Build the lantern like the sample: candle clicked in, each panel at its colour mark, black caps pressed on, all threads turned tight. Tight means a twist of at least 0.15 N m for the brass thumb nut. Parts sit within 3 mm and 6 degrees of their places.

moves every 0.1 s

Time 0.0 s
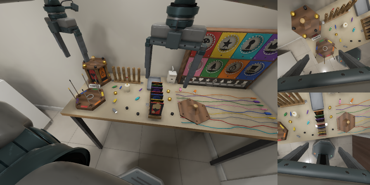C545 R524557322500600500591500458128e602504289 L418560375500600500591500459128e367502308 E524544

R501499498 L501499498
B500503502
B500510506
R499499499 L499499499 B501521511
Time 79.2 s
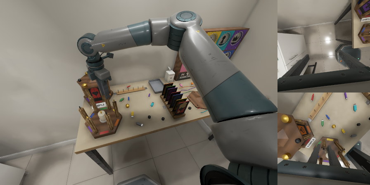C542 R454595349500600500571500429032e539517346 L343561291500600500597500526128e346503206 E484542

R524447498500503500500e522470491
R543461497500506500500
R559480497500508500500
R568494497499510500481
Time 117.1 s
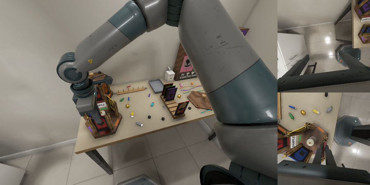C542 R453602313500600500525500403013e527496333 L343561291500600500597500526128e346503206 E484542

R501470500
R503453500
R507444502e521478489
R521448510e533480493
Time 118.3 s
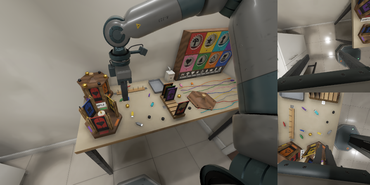C542 R486583331499600500525500403013e569492334 L343561291500600500597500526128e346503206 E484542

R563509533e561520500
R563509533e559521497
R563508533
R563508533
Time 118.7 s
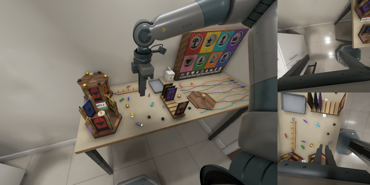C542 R506586341499600500525500403013e589499333 L343561291500600500597500526128e346503206 E484542

R563508533
R563508533e551524487
R562508533e548523485
R563508532e545523484
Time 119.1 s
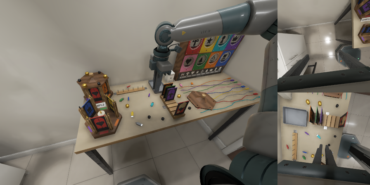C542 R526588352499600500525500403013e607507328 L342561291500600500597500526128e345503206 E484542

R562508532e542524484
R560508531e537522484
R555508529
R546506524
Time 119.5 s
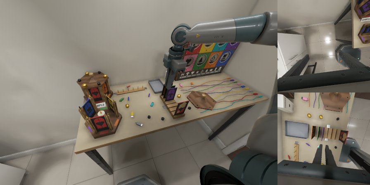C542 R545591362499600499525500403013e620514323 L342561291500600500597500526128e345503206 E484542

R535505518501501499500
R523503511
hold
hold
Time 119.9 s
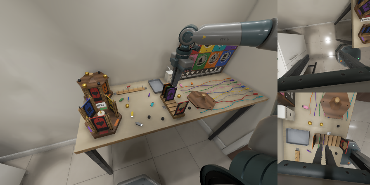C542 R554593367500600500524500403013e625518320 L342561291500600500597500526128e345503206 E484542

hold
hold
R500506500500499500500
R500513501
